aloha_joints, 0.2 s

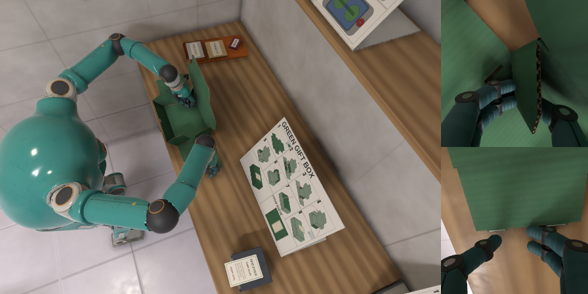R joints 134 66 -106 98 111 -77 55, 526 -200 874, -5 -4 -100, 100 -5 -5, 33, tips 0 -26 145, 12 24 146, -12 24 147. L joints 102 65 -63 105 -103 85 18, 576 169 868, 29 -3 -96, 67 -71 23, 0, tips 0 11 146, 12 -6 145, -12 -3 143. Torso joints 366. Base. Camera 399 -648 1979, 19 44 -88, 94 -35 3
[1.787, 1.136, -1.097, 1.836, -1.796, 1.488, 0.318, 0.00, 0.000, 0.011, 0.146, 0.012, -0.006, 0.145, -0.012, -0.003, 0.143, 2.343, 1.160, -1.854, 1.703, 1.938, -1.344, 0.967, 0.26, 0.000, -0.026, 0.145, 0.012, 0.024, 0.146, -0.012, 0.024, 0.147, 0.366, 0.000, 0.000, 0.000]

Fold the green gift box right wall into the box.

[1.771, 1.122, -1.114, 1.821, -1.812, 1.475, 0.316, 0.00, 0.000, -0.001, 0.141, 0.012, -0.001, 0.143, -0.012, -0.001, 0.144, 2.346, 1.248, -1.819, 1.779, 1.917, -1.260, 0.955, 0.27, 0.000, -0.025, 0.146, 0.012, 0.026, 0.147, -0.012, 0.025, 0.147, 0.365, 0.000, 0.000, 0.000]
